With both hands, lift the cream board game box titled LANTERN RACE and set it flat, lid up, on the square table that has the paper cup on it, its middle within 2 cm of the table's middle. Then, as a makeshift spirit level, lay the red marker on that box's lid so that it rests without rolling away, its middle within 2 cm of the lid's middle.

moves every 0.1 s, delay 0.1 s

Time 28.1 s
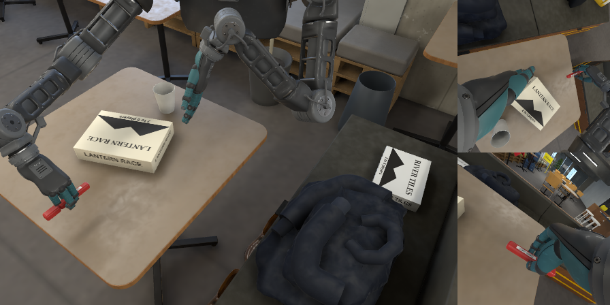C546 R400675387500600499582500442013t515532624i523560625m506560625r490542556e388641488 L461638446406532510475414544029t555396574i527356597m504347602r482355597e563664459

R515494550
R516499551501499499500
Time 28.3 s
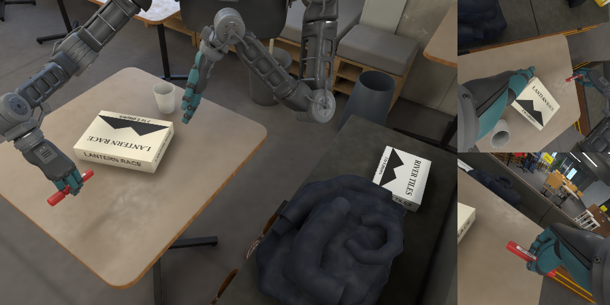C546 R403672397500600499582500442013t515532624i523560625m506560625r490542556e383643498 L461638446406532510475414544029t555396574i527356597m504347602r482355597e563664459

R516500550
R516500550500499499500
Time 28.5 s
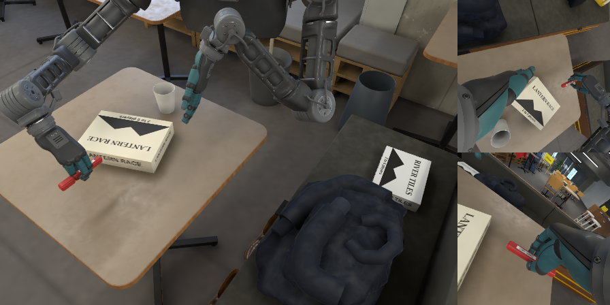C546 R406672408500600500582500443013t515532624i523560625m506560625r490542556e379644508 L461638446406532510475414544029t555396574i527356597m504347602r482355597e563664459

R516501551
R516501551
